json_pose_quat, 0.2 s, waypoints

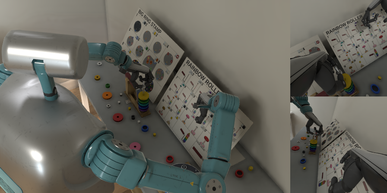R 519 -230 1002, -17 26 -95, 82 57 0, 32, tips 16 14 109, 15 80 109, 7 44 74. L 521 46 961, -11 -29 -95, -94 34 0, 5, tips 18 -32 106, 18 -60 108, 7 -44 68. Base. Camera -254 -628 1975, 53 45 -72, 66 -75 1
{"right": {"position": [0.519, -0.230, 1.002], "rotation": [0.137, -0.459, -0.875, -0.074], "gripper": 0.032, "thumb": [0.016, 0.014, 0.109], "index": [0.015, 0.080, 0.109], "middle": [0.007, 0.044, 0.074]}, "left": {"position": [0.521, 0.046, 0.961], "rotation": [0.130, 0.565, -0.810, 0.089], "gripper": 0.005, "thumb": [0.018, -0.032, 0.106], "index": [0.018, -0.060, 0.108], "middle": [0.007, -0.044, 0.068]}, "base": [0.000, 0.000, 0.000]}

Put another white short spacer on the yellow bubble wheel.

{"right": {"position": [0.519, -0.231, 1.002], "rotation": [0.141, -0.452, -0.878, -0.073], "gripper": 0.033, "thumb": [0.016, 0.014, 0.108], "index": [0.016, 0.080, 0.109], "middle": [0.007, 0.043, 0.073]}, "left": {"position": [0.521, 0.046, 0.928], "rotation": [0.129, 0.571, -0.806, 0.090], "gripper": 0.003, "thumb": [0.018, -0.032, 0.105], "index": [0.018, -0.058, 0.107]}}
